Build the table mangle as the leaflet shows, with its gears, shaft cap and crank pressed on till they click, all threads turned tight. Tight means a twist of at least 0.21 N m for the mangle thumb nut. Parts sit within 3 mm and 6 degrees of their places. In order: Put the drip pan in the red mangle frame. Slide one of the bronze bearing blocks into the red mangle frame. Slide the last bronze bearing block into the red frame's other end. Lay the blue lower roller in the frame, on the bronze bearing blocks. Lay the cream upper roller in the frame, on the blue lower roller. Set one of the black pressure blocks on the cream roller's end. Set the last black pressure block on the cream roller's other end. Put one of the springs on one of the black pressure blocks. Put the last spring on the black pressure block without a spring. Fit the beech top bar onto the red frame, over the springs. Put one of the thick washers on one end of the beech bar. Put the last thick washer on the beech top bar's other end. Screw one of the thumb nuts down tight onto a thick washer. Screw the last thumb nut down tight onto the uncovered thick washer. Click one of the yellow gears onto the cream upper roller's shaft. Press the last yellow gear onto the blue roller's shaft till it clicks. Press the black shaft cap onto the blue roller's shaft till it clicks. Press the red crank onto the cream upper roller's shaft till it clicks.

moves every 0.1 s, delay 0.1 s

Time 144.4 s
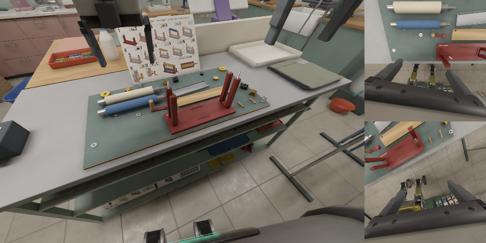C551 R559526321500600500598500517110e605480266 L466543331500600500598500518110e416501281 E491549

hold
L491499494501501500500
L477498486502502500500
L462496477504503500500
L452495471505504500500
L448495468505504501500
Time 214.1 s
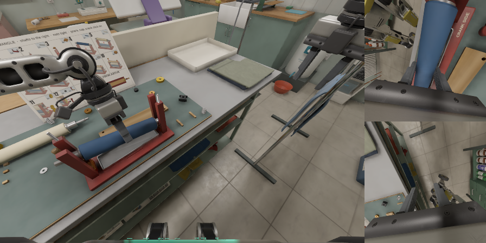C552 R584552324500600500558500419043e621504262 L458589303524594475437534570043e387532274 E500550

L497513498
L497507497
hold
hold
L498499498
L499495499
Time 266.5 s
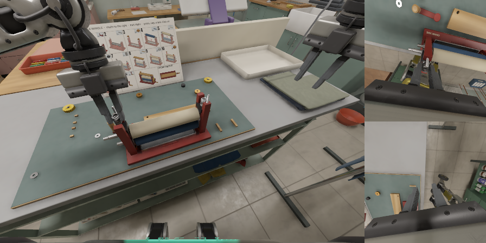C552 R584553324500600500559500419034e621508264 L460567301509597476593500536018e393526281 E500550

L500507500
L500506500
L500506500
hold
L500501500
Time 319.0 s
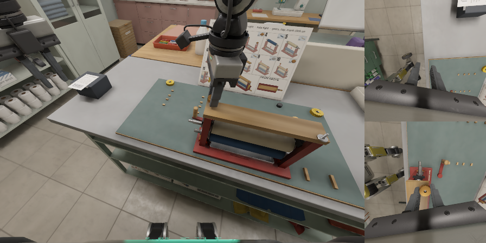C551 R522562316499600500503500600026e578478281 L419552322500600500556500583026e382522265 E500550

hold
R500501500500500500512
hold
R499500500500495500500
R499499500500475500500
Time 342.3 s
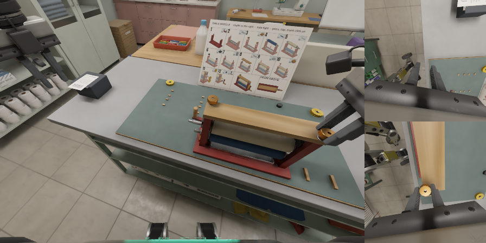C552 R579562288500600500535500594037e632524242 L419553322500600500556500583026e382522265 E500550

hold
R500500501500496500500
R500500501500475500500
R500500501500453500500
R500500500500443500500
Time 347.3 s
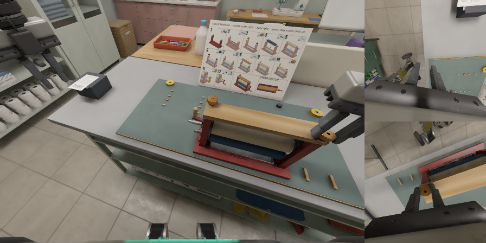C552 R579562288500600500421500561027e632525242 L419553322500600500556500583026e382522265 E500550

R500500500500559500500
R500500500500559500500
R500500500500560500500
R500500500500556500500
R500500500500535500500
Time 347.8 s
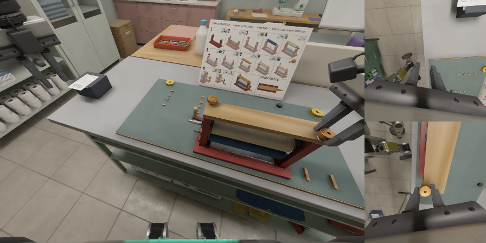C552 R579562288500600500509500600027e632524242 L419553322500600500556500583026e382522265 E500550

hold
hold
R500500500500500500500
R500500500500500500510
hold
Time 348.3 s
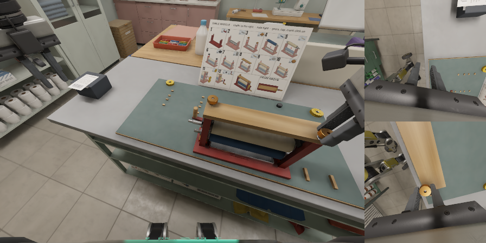C552 R579562288500600500539500592027e632525242 L419553322500600500556500583026e382522265 E500550

hold
hold
R500500500500496500500
R500500500500475500500
R500500500500453500500
R500500500500443500500
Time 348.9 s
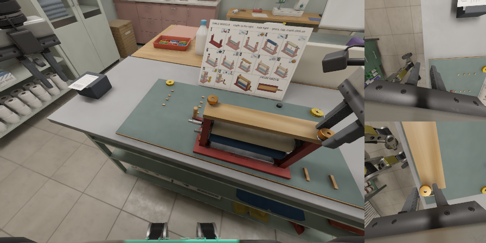C552 R579562288500600500514500599037e632525242 L419553322500600500556500583026e382522265 E500550

R500500500500441500500
R500500500500441500500
R500500500500441500500
R500500500500441500500
R500500500500440500500
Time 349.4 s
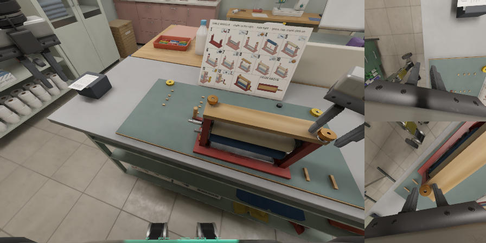C552 R579562288500600500425500566037e632525242 L419553322500600500556500583026e382522265 E500550

R500500500500440500500
R500500500500441500500
R500500500500441500500e499498498
R500500500500441500500
R500500500500441500500
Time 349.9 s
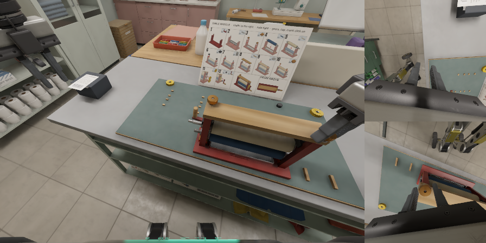C552 R579562288500600500407500462037e632525242 L419553322500600500556500583026e382522265 E500550

R500501500499440500500
R500500500500440500500
R500500500500441500500
R500500500500441500500
R500500500500441500500
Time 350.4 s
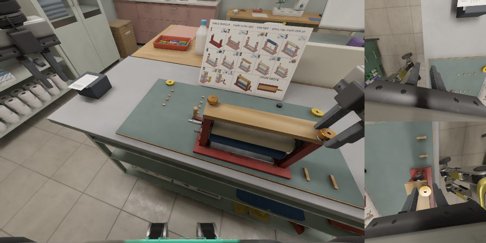C552 R579562288500600500493500400037e632525243 L419553322500600500556500583026e382522265 E500550

R500500500500441500500
R500500500499441500500e499497499
R500500500499440500500
R500499500500440500500
R500500500500441500500
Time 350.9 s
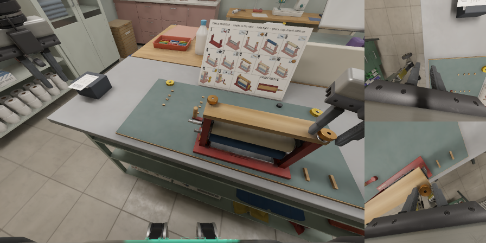C552 R579562288500600500591500460037e632525243 L419553322500600500556500583026e382522265 E500550

R500500500500441500500
R500500500500441500500
R500500500500449500485
R500501500500490500500
R500500500500534500500
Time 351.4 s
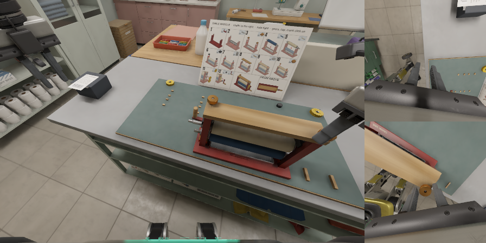C552 R579562288500600500585500553027e632526243 L419553322500600500556500583026e382522265 E500550

R500501500500555500500
R500501500500559500500
R500501500500560500492e499497498
R500501500500560500500
R500501500500559500500
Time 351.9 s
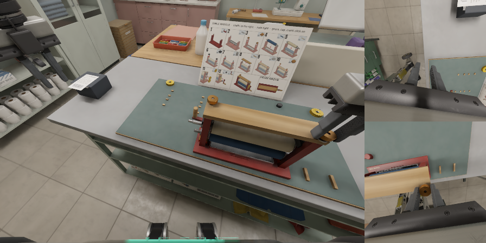C552 R579562288500600500594500465027e632525243 L419553322500600500556500583026e382522265 E500550

R500501500500559500500
R500501500500560500500
R500501500500560500500
R500501500500559500500
R500501500500559500500
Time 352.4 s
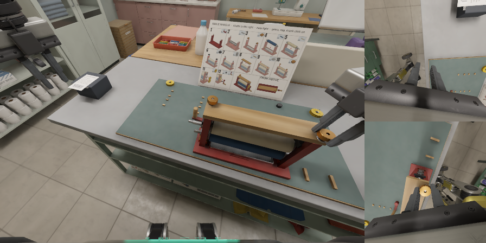C552 R579562288500600500510500401027e632526243 L419553322500600500556500583026e382522265 E500550

R500501500500560500500
R500501500500560500500
R500501500500559500500
R500501500500559500500
R500501500500559500500e500497498 Le501500500
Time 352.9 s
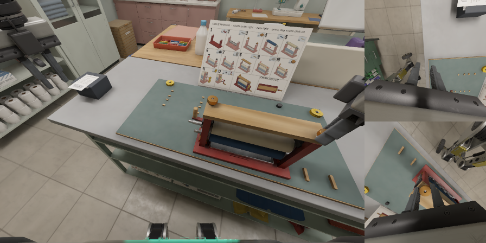C552 R579563288500600500416500446027e632526242 L419553322500600500556500583026e382522265 E500550

R500501500500560500500
R500501500500560500500
R500501500500559500500
R500501500500559500500
R500501500500560500500
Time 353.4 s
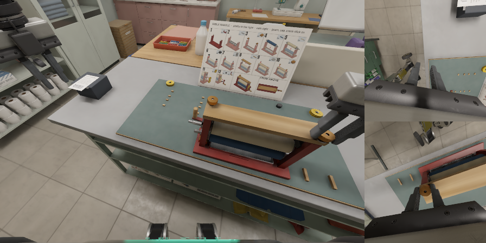C552 R579563288500600500421500561027e632526242 L419553322500600500556500583026e382522265 E500550

R500501500500560500500
R500501500500559500500
R500501500500559500500
R500501500500555500500
R500501500500535500500
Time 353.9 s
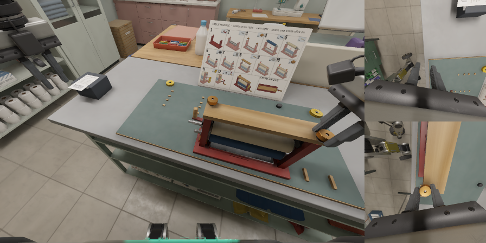C552 R579563288500600500508500600027e632526242 L419553322500600500556500583026e382522265 E500550

R500501500500513500500
hold
hold
R500501500500499500510
hold
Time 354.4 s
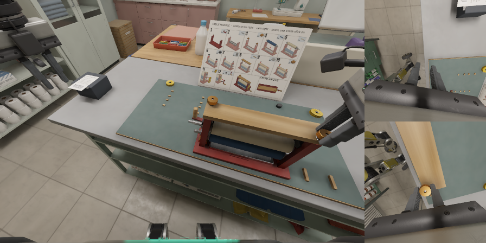C552 R579563288500600500539500592027e632526242 L419553322500600500556500583026e382522265 E500550

hold
R500500500500500500500
R500499500500496500500
R500499500500475500500
R500500500500453500500
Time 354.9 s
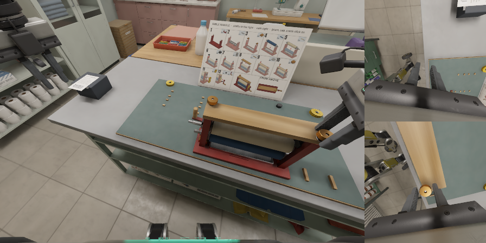C552 R579563288500600500532500595037e632526242 L419553322500600500556500583026e382522265 E500550

R500501500500443500500
R500500500500441500500
R500500500500441500500
R500500500500441500500
R500500500500441500500
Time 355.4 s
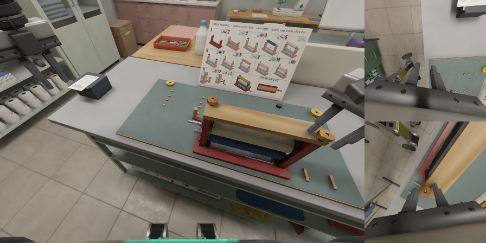C552 R579563288500600500441500581037e632527242 L419553322500600500556500583026e382522265 E500550

R500500500500440500500
R500500500500440500500
R500500500500441500500
R500500500500441500500
R500500500500441500500
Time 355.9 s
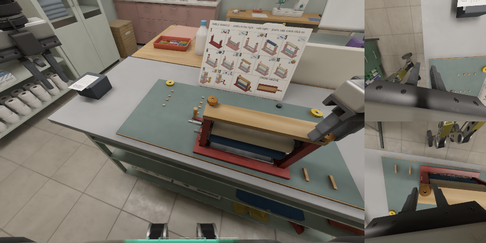C552 R579563288500600500401500484037e632527243 L419553322500600500556500583026e382522265 E500550

R501500500500441500500
R501500500500440500500e500498497
R500500500500440500500
R499500500500441500500
R500500500500441500500
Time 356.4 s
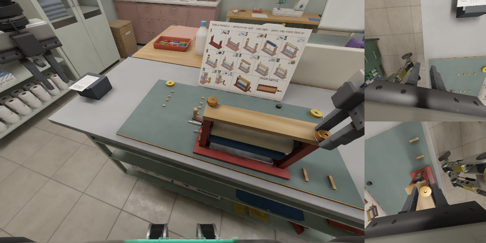C551 R579564288500600500482500402037e632527243 L419554322500600500556500583026e382522264 E500550

R500500500500441500500
R500500500499441500500
R500500500499440500500
R500500500500440500500
R500500500500441500500
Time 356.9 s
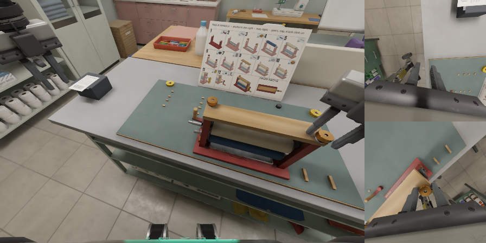C552 R579564288500600500573499432037e632527243 L419554322500600500556500583026e382522264 E500550

R500500500500441500500
R500500500500441500500
R500500500500441500500
R500500500500449500484
R500500500500490500500e500497499 Le501500500
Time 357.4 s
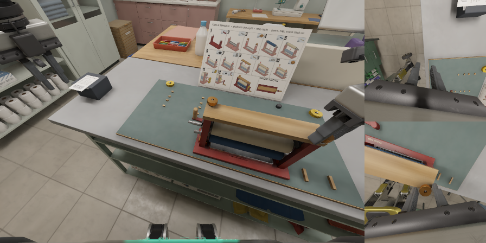C552 R579564288500600500594500535037e632528243 L419554322500600500556500583026e382522264 E500550

R500500500500534500500
R500500500500555500500
R500500500499559500500
R500500500500559500493
R500500500500560500504
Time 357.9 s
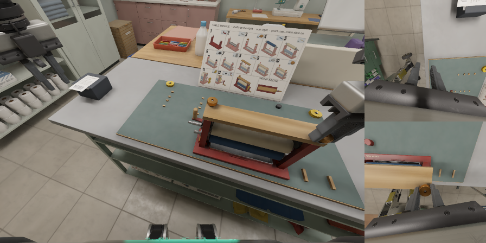C552 R579564288500600500597500476027e632528243 L419554322500600500556500583026e382523264 E500550

R500500500500560500500
R500501500500559500500
R500501500500559500500
R500501500500560500500
R500501500500560500500
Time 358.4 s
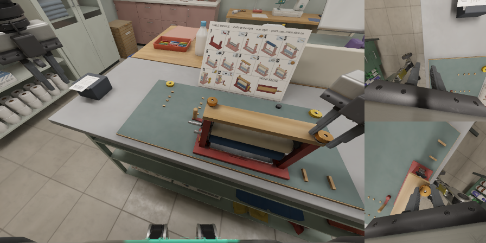C552 R579564288500600500533500405027e632528243 L419554322500600500556500583026e382523264 E500550

R500501500500559500500
R500501500500559500500
R500501500500560500500
R500501500500560500500
R500501500500559500500
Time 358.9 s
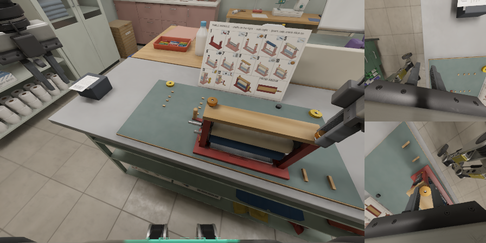C552 R579564288500600500429500429027e632528243 L419554322500600500556500583026e382523264 E500550

R500501500500559500500
R500501500500559500500
R500501500500559500500
R500501500500560500500
R500501500500560500500
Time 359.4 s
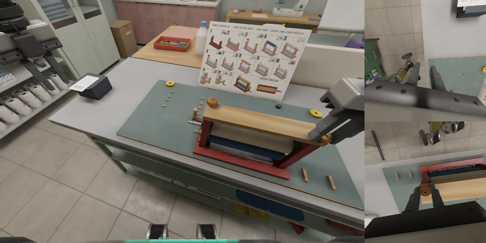C552 R579564288500600500405500531027e632528243 L419554322500600500556500583026e382523264 E500550

R500501500500559500500
R500501500500559500500
R500501500500559500500
R500501500500560500500
R500501500500556500500
